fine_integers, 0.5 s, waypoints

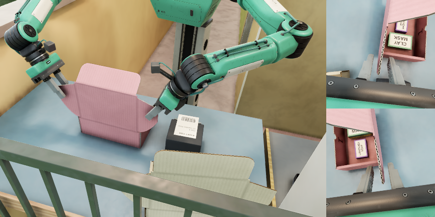R 772 -117 958, -8 56 -83, 98 17 2, 30. L 718 187 958, 12 -56 -82, -98 -17 -3, 30. Base. Camera 1261 472 1461, -71 -32 -62, -45 89 6
77229,-11681,95789,-16925,-20326,-5499,3007,71823,18716,95829,20540,-17385,6714,2961,0,0,0

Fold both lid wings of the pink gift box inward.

77229,-11681,95789,-16936,-20323,-5507,1806,71759,18681,95880,20543,-17376,6732,1761,1,-5,-6
